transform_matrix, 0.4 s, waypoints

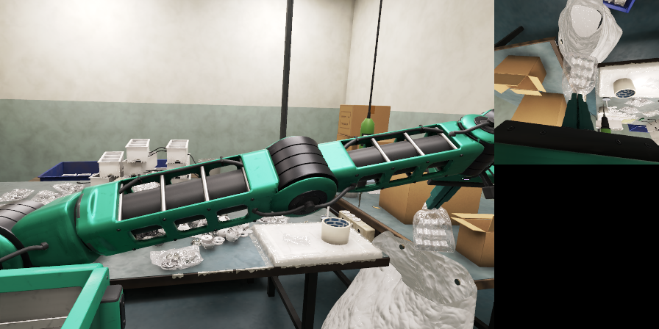R 410 -955 953, 64 -22 -74, 31 95 -1, 2. Camera -236 -325 1197, 96 -20 -20, -20 -98 3
matrix: -0.706 0.313 0.636 0.410 0.228 0.950 -0.215 -0.955 -0.671 -0.007 -0.741 0.953; gripper: 0.002

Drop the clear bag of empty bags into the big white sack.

matrix: -0.705 0.311 0.637 0.405 0.229 0.950 -0.211 -0.960 -0.671 -0.003 -0.741 0.853
